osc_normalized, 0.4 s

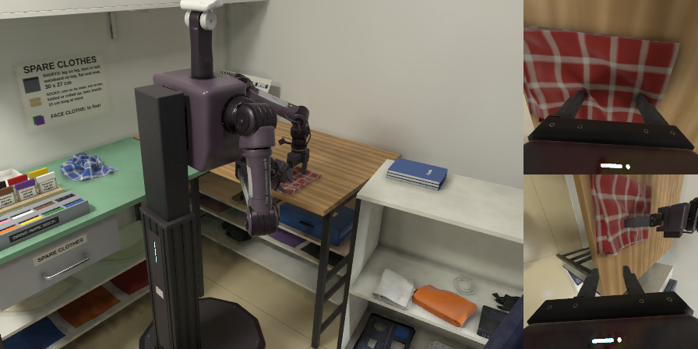R 399 -67 868, 70 4 -71, 71 5 70, 44. L 575 31 817, 0 0 -100, 99 13 0, 96. Base. Camera -761 -1112 1661, 63 64 -43, 72 -69 2

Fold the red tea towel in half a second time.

[0.044, 0.178, -0.066, 0.006, 0.064, 0.069, 0.20, 0.030, 0.117, 0.000, 0.000, 0.000, 0.000, -0.75, 0.000, 0.000, 0.000]
